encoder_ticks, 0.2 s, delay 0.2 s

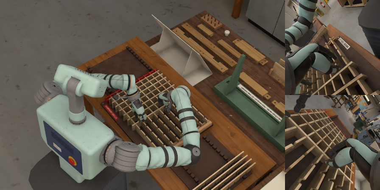R joints 58 45 -41 99 110 -86 -3, 491 -89 78, 0 0 -100, 16 99 0, 12, tips 13 26 105, 18 51 105, 4 51 105. L joints 58 23 -45 115 104 -100 15, 343 -54 92, 0 -2 -100, 18 98 -2, 19, tips 12 -23 105, 18 -55 106, 3 -54 105. Torso joints 248. Base. Camera -418 -753 1585, 46 41 -78, 66 -75 0
2705,2559,1587,3169,3297,1068,2012,12,13,26,105,18,51,105,4,51,105,2703,2312,1542,3353,3227,914,2215,19,12,-23,105,18,-55,106,3,-54,105,248,0,0,2048

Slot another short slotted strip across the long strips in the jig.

2617,2702,1663,3229,3397,1056,1934,13,13,26,104,18,52,105,4,51,105,2827,2280,1542,3321,3295,895,2303,21,12,-22,105,17,-56,105,3,-55,106,248,0,0,2048
